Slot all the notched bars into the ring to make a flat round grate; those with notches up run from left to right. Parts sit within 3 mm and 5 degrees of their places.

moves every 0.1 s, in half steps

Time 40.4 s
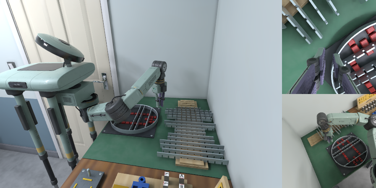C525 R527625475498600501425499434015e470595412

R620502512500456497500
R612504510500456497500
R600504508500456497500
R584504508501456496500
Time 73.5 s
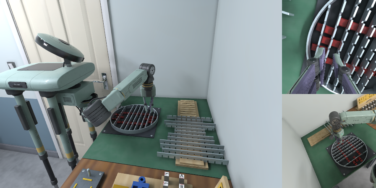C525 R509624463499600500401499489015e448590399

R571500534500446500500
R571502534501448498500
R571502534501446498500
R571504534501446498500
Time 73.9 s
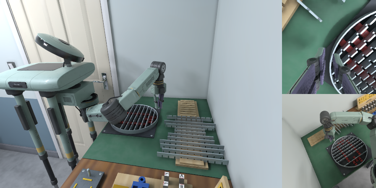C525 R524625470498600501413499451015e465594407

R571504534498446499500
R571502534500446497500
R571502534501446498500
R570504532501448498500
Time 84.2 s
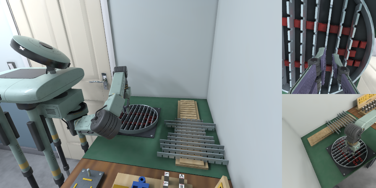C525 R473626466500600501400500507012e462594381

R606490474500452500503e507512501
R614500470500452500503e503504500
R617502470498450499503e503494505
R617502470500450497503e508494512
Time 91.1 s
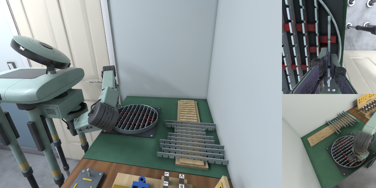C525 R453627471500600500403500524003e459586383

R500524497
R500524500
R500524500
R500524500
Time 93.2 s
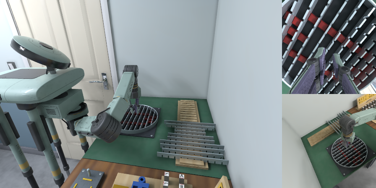C525 R487624459498600500407499462015e461595379

R614502460500450497500e499490504
R614504460500450497500e514504512
R612502463500452497500e517500517
R609502464500452497500e520496522
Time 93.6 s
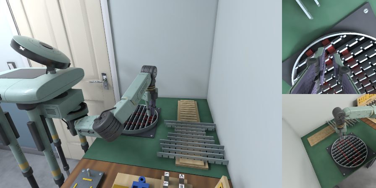C525 R508625451499600500424499435015e463595381

R602502466500452497500e526506525
R594502469500452497500e531512529
R582502475500452497500e521496528
R566502477498452496500e513486524
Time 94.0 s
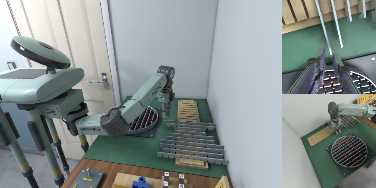C525 R531625443498600501456500410015e469596387

R545504483498460496500
R532506490500472497500
R517504496498486499500
R504502498498496499500
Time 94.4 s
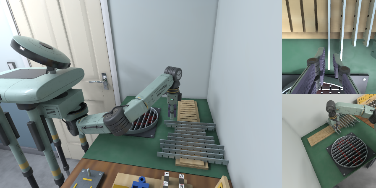C525 R538626440499600500476500403015e471596389

R500500500
hold
R504500501
R522500495
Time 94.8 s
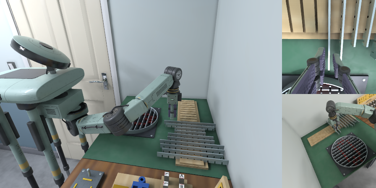C525 R539626440500600499476499403015e471596389

R546500489
R569502483501500498500
R584506481501500498500
R581512482
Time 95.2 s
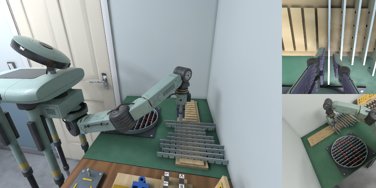C525 R552626437500600500477500403015e477597398

R567518486
R539524491
R515528494
R503522500
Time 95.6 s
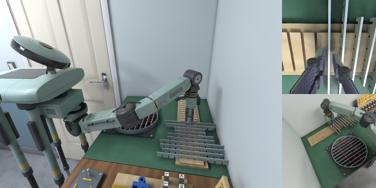C525 R561631434500600500476500403015e482599404

R500512500
hold
hold
hold
R500500500500502500485
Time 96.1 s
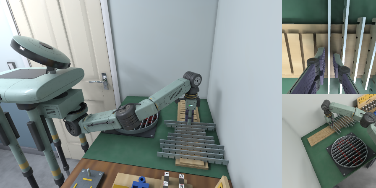C525 R561633434500600500477500403015e481600403

hold
hold
hold
hold
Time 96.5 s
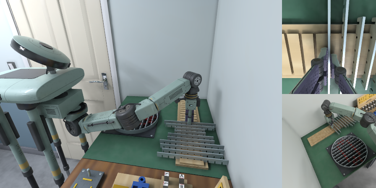C525 R561633434500600500476500403004e481600403

hold
hold
hold
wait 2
R500484500
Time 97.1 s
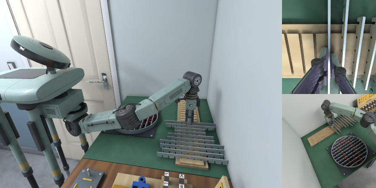C525 R561633434500600500476500403003e481600403

R499466502
R491452505
R477452512
R447466526
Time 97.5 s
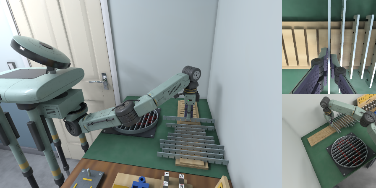C525 R559624435500600500476500403003e480596405

R420482540
R402494548
R395500550
R392502550
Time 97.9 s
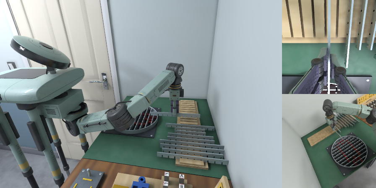C525 R540622445502600500476500403003e473594393

R391500552
R390500554
R392500553
R392500553
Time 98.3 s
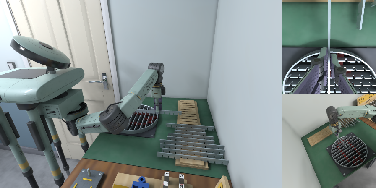C525 R517623457501600500476500403003e468592388

R392500553
R398500550
R407502545e487478503
R421502538
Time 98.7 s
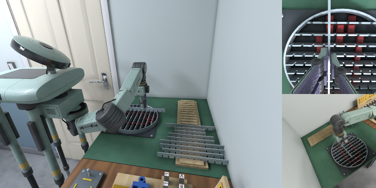C525 R495623468501600500476500403003e465588387

R437502531
R458508522
R476512513
R488508505
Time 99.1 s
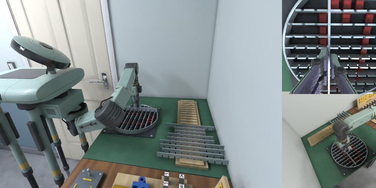C525 R486625473500600500476500403003e464587388

hold
hold
hold
R502506501
R502514501501502498500
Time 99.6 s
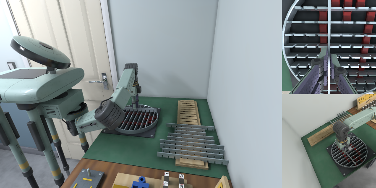C525 R485626473500600500476500403003e464587388

R502520501
R500522500
R500518500
R500514500
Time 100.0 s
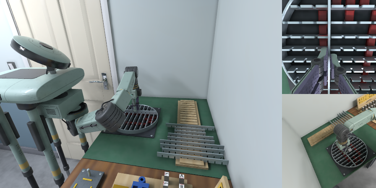C525 R485630473501600501475501403003e465589387

R500510500
R500508500500500500510
R500506500500500500506
hold
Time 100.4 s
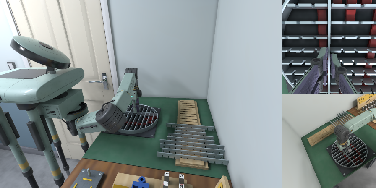C525 R485632473500600501475501403008e465590387

hold
hold
hold
hold
R504482498
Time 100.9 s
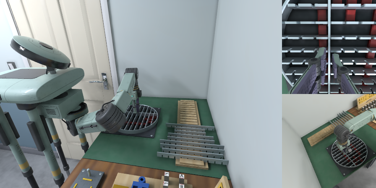C525 R485632473501600501475501403012e465590387

R511462493
R533460476
R559472455500500500503
R580486442
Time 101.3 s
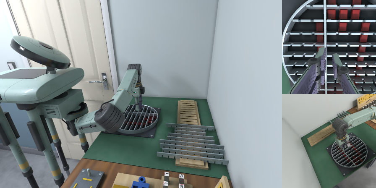C525 R492625468500600501475501403013e464590385

R590498437e497518482
R594502432
R594502432
R595504431
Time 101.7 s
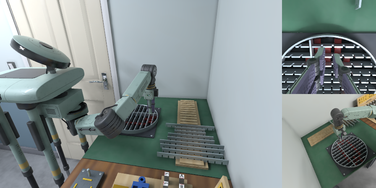C525 R512624454500600501475501403015e464594382

R594504432
R587502437
R579502444498498499500
R567502452
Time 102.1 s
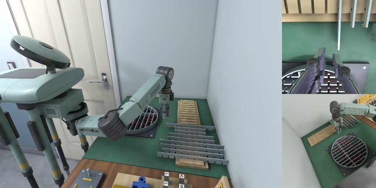C525 R530625439499600501475501403015e467597384

R552502463
R538504474
R526506485
R514506493
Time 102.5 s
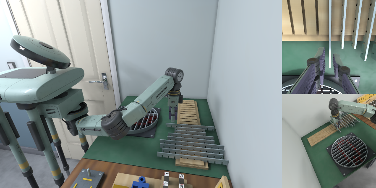C525 R539626433500600501476501403015e469598386

R504502498498500499500
hold
hold
R519500495
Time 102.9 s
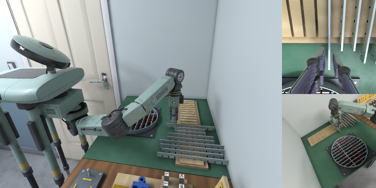C525 R539626433500600500476500403015e469598386

R545500490
R564504486
R574506484
R572510482
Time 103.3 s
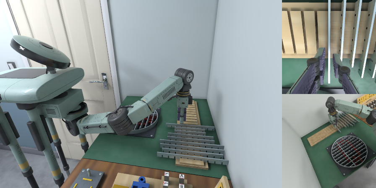C525 R552627430500600500476500403015e476598394

R558518486
R536526491
R513528497
R500518500
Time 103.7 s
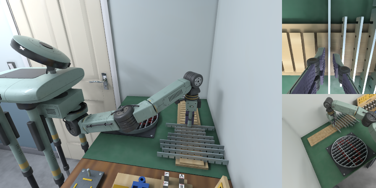C525 R560631428500600500476500403015e479600399

R500510500
hold
hold
R500500500500500500485
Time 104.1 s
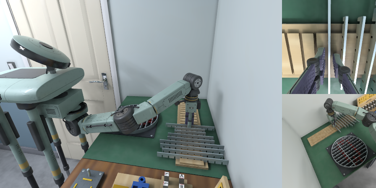C525 R560633428500600500476500403015e479601398

hold
hold
hold
hold
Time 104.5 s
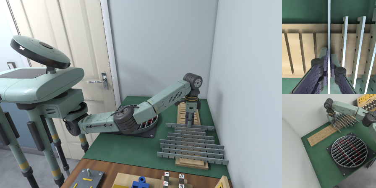C525 R560633428500600500476500403004e479601398

hold
hold
hold
R500484500
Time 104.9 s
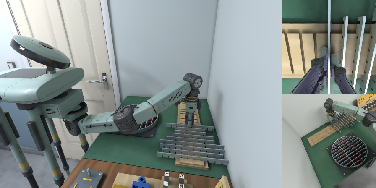C525 R560632428500600500476500403003e479601398

R499466502
R489452507
R476452516
R450468534
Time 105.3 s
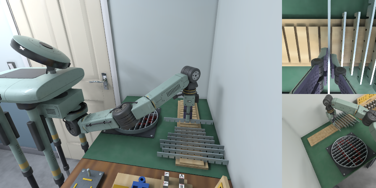C525 R556623430501600500476500403003e478597400

R424486553
R406494562
R399498567
R397500570
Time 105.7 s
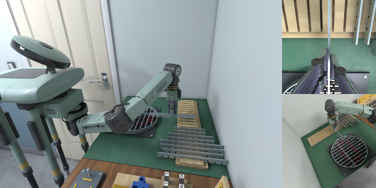C525 R536622444501600500476500403003e472595391

R398502571
R397502573
R398500571
R400500570
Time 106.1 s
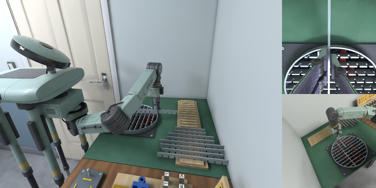C525 R517623458501600500476500403003e469594388

R397500570e492476509
R402500567
R410500563
R422502555
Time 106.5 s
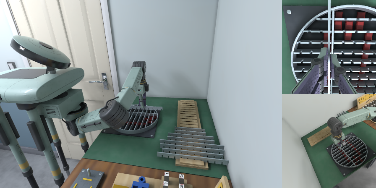C525 R495623474501600500476500403003e468589391

R437502544
R460506529
R477512518
R491508508500500500500
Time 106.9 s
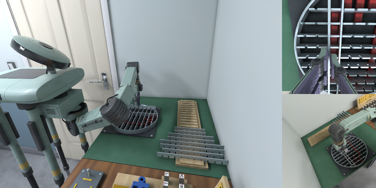C525 R487625479500600500476500403003e469587394

R496502502
hold
hold
R502508501
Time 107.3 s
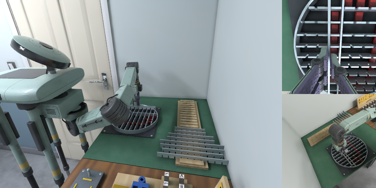C525 R487625480500600500476500403003e469587394

R502518501
R502522501500502500500
R501522498
R498518499
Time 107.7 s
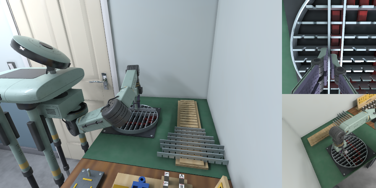C525 R487630480500600500475500403003e470589393

R500514500
R500508500
R500508500500500500510
R500506500500500500506
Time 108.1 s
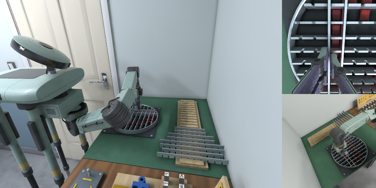C525 R487632480500600500475500403005e470590393

hold
hold
hold
hold
hold
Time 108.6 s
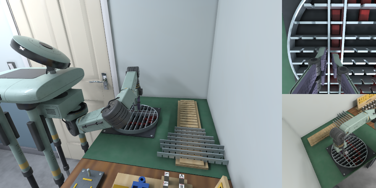C525 R487632480500600500475500403011e470590393

R503482500
R511462493
R534458471
R559472445500500500503
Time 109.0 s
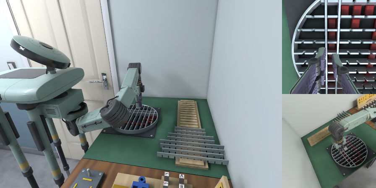C525 R492625475500600500475500403012e469589392

R579488428e487518468
R587498424e489520470
R588500423e494522476
R591502420e497522482
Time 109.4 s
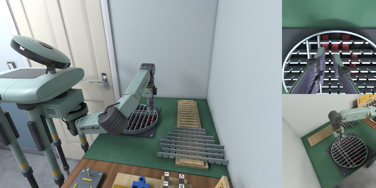C525 R510624459500600501475500403015e467593386

R592502418500498500500e499520486
R593502421
R593502421
R590504421e502494507
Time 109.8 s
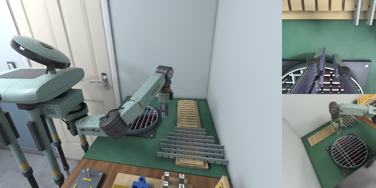C525 R530625441499600501476501403015e468597385

R585502427e500480513
R578500432e509486518
R566500443
R556504453
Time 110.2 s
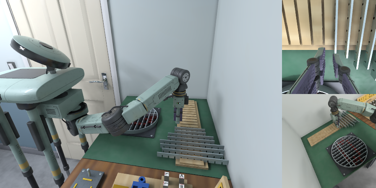C525 R545625427499600501476501403015e470595388

R540506468
R525506479
R512504492
hold
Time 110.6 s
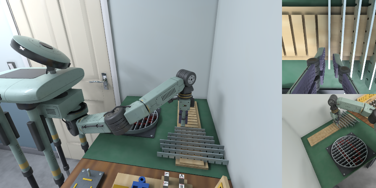C525 R550626423499600501476500403015e472596390

hold
hold
R519502495
R536504491498500499500
R542514491
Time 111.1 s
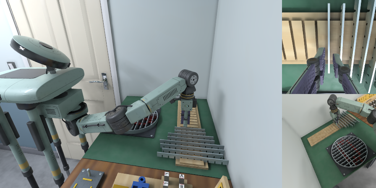C525 R553626422500600500476500403015e474596393

R535522493
R521526494
R507526498
R500516500
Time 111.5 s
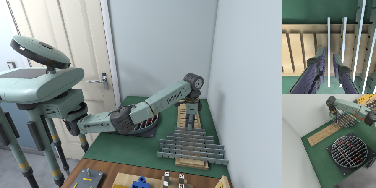C525 R558631421500600500476500403015e476599395

R500508500
hold
hold
R500500500500500500485
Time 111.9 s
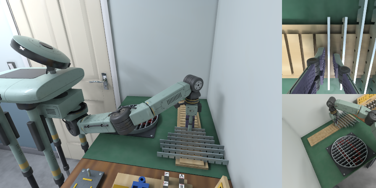C525 R558633421500600500476500403015e476599395

hold
hold
hold
hold
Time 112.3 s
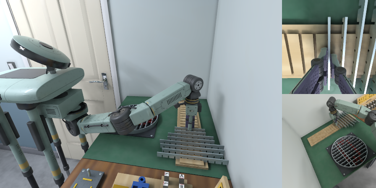C525 R558633421500600500476500403004e476599395

hold
hold
hold
R500484500
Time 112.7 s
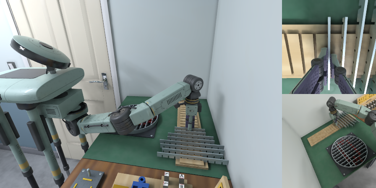C525 R558632421500600500476500403003e476599395

R499466502
R492452509
R482454519
R460470542
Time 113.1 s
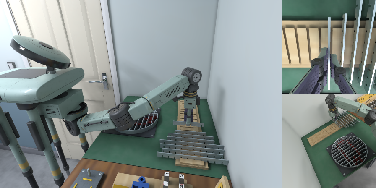C525 R555623424500600500476500403003e476595397

R436486564
R424494577
R418498585
R418500585502500501500
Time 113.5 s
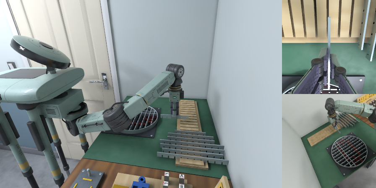C525 R539622441501600499476499403003e471593391

R415502585
R414502587
R415500588
R415500588
